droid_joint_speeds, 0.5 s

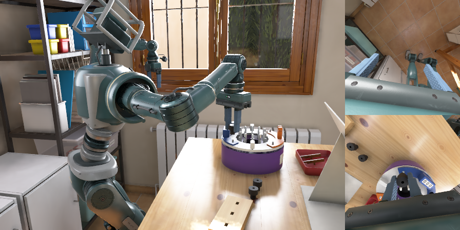R joints 52 94 -32 117 -78 108 -165, 314 -435 151, -1 -1 -100, -18 98 -1, 25. L joints -20 124 31 111 122 -85 35, 384 324 186, 0 0 -100, 0 -100 0, 110. Torso joints 391. Base. Camera -310 -1176 465, 46 85 -27, 88 -48 -3

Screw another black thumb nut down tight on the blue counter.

[-0.02, -0.02, -0.02, 0.01, -0.03, -0.03, -0.01, 0.83, 0.00, 0.00, 0.00, 0.00, 0.00, 0.00, 0.00, 0.00, 0.000, 0.000, 0.000, 0.000]
